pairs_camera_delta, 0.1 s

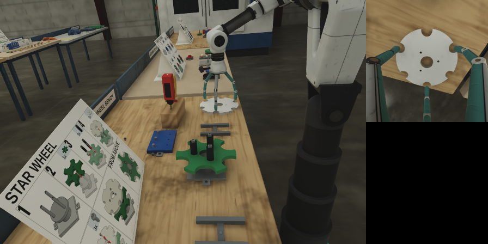R 176 -105 1234, 8 89 46, 27 -46 85, 164, tips 0 -88 199, 76 44 199, -77 44 200. Base. Camera 515, -9 -89 -45

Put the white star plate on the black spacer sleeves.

position x=+2 y=+16 z=+8 rotation rx=-0.1 ry=+0.0 rz=+0.0 grip=+1 index index_x=+0 index_y=+0 index_z=+0 middle middle_x=+0 middle_y=+0 middle_z=+0 | base forward=+0 left=+0 turn_left=+0.0
